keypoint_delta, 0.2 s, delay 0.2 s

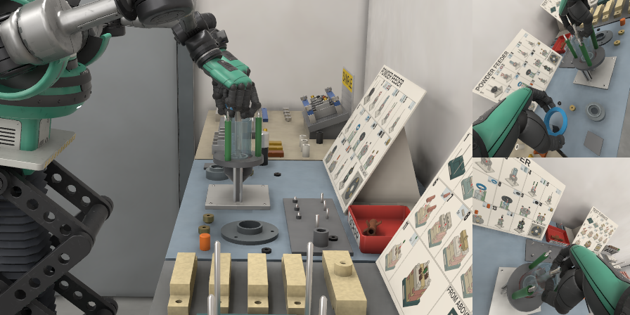R 5 293 1395, 3 100 0, 86 -3 -50, 7, tips 18 31 106, 19 60 108, 7 45 63, -10 43 56, -22 42 51. L -13 303 1640, 1 100 2, -80 0 60, 52, tips 15 -10 124, 23 -77 125, 6 -77 125, -10 -43 56, -22 -42 51. Base. Camera 475, 0 26 97, 100 -1 0

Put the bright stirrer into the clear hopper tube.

R500500500495500503505500497t500497500i499506500m500499507r500498506l500498505 L500500500512500491488500509t501490500i499505499m500505498r500500500l501501501 B500500500
